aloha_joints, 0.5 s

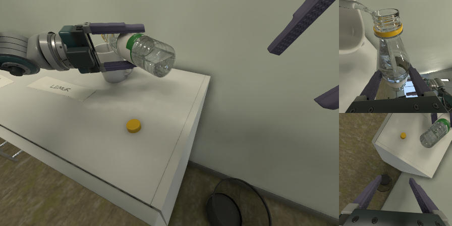R joints 81 32 -73 100 -89 88 -49, 348 -52 168, 1 28 -96, 90 41 13, 80. L joints 69 60 -122 73 -131 -59 113, 427 208 124, 62 -79 -3, -2 -6 100, 62. Torso joints 545. Camera 173 31 231, 63 26 -73, 39 -92 0
[1.202, 1.049, -2.131, 1.275, -2.291, -1.024, 1.979, 0.77, 1.417, 0.551, -1.281, 1.737, -1.559, 1.532, -0.851, 1.00, 0.545]

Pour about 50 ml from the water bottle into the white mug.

[1.230, 1.071, -2.137, 1.318, -2.325, -0.938, 1.898, 0.68, 1.417, 0.551, -1.281, 1.736, -1.559, 1.531, -0.852, 1.00, 0.546]
